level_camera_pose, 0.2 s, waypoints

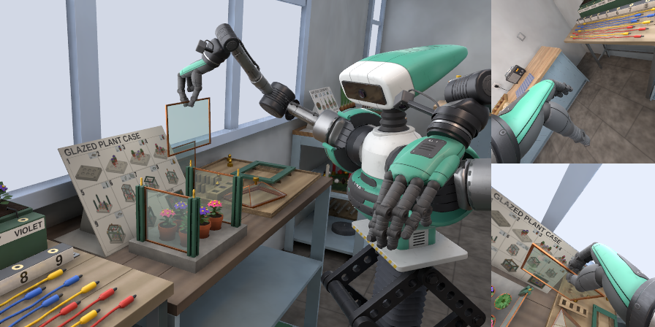R -159 183 1328, -4 100 3, -89 -5 46, 0, tips 15 40 123, 23 53 125, 6 52 125, -10 43 56, -22 41 51. L 238 248 601, 0 100 -1, 81 0 58, 96, tips 15 12 123, 21 -106 124, 4 -106 125, -13 -107 122, -28 -104 102. Base. Camera 550, 1 26 96, 100 -5 0
R460546582496600503411495546000t500500500i500500500m500500500r500500500l500500500 L560562400500600499581500558096t500500500i500500500m500500500r500500500l500500500 B500500500

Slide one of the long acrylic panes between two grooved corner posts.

R457544568495600503411495546000t501518492i498491496m499490495
